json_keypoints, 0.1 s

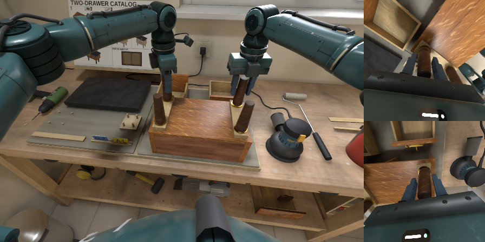R 600 -117 215, 0 0 -100, 16 -99 0, 39. L 598 132 216, 0 0 -100, -90 -43 0, 39. Base. Head 8 45. Camera 110 11 543, 70 10 -71, 14 -99 0
{"right": {"points": [600.6, -117.6, 335.3, 595.6, -88.1, 215.3, 605.1, -146.6, 215.2]}, "left": {"points": [597.1, 131.8, 336.2, 570.9, 119.3, 216.0, 624.4, 144.7, 216.3]}, "base": [0.0, 0.0, 0.000], "head": [0.138, 0.786]}

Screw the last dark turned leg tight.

{"right": {"points": [600.8, -117.4, 335.3, 581.8, -94.4, 215.4, 619.1, -140.3, 215.2]}, "left": {"points": [598.3, 131.9, 335.9, 581.1, 107.4, 216.0, 614.3, 156.5, 215.8]}, "head": [0.141, 0.787]}
